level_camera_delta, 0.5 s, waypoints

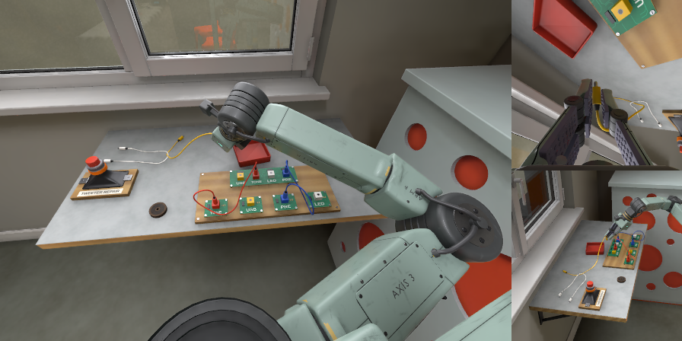R -85 372 474, -26 74 62, -61 36 -70, 10. Camera 528, 0 72 70, 100 0 0

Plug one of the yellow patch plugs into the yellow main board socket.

R544564473487523545490
